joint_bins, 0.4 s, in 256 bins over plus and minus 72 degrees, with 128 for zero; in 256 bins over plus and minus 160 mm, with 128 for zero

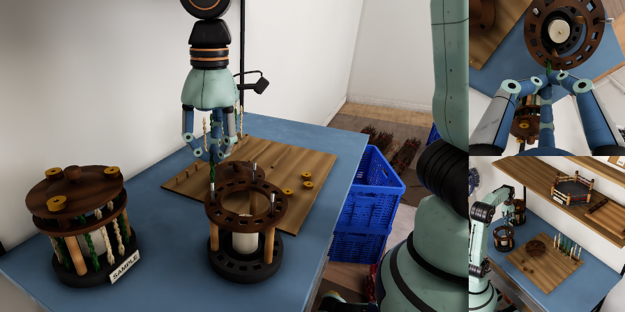R joints -28 0 100 -3 70 -79, 361 189 1027, -1 4 -100, -31 95 4, 2, tips 0 -6 145, 10 4 147, -10 4 147. Torso joints 154. Base. Camera 103 558 1258, 44 -77 -47, -87 -50 0

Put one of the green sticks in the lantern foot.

129 131 136 128 116 128 0 128 128 128 128 128 128 128 128 128 128 128 128 128
